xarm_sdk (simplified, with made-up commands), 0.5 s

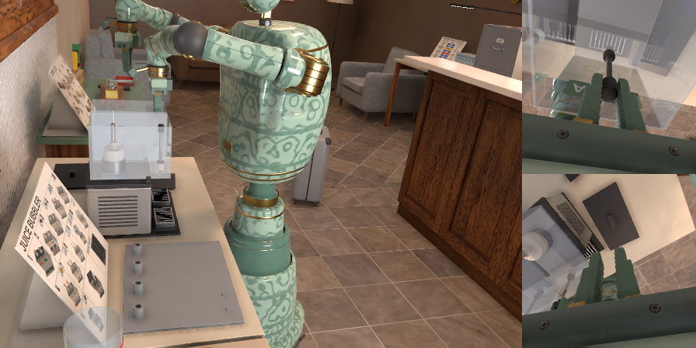R 363 -379 432, 0 0 -100, -57 -82 0, 15. L 327 -165 329, 0 0 -100, -25 -97 0, 16. Base. Camera 815 1262 762, -50 -78 -38, -86 50 10
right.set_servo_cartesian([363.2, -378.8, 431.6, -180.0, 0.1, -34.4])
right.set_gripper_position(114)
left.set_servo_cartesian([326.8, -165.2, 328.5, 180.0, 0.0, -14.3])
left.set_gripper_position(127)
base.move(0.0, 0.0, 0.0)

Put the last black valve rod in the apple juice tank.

right.set_servo_cartesian([363.2, -378.7, 431.6, -180.0, 0.1, -34.4])
left.set_servo_cartesian([326.7, -165.6, 325.0, 179.8, 0.1, -14.3])
left.set_gripper_position(243)
base.move(0.2, 0.1, 0.0)
